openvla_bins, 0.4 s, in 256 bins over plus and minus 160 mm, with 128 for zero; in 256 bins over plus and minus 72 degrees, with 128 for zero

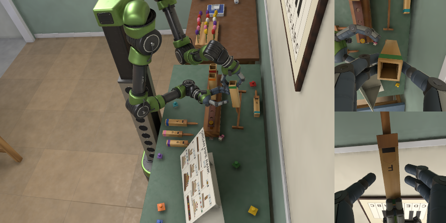R 317 -80 1522, 94 1 -35, 23 -77 60, 51, tips 0 -35 145, 12 34 146, -12 33 146. L 335 -135 1446, 26 64 72, 93 3 -37, 29, tips 0 23 144, 12 -24 146, -12 -24 146. Base. Camera 1481, -14 -64 -76

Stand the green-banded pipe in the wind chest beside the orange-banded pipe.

114 156 152 167 136 134 101 128 129 128 128 128 128 128 128 128 128 127 130 128 127 128 29 128 129 129 128 128 128 128 128 127 128 128 128
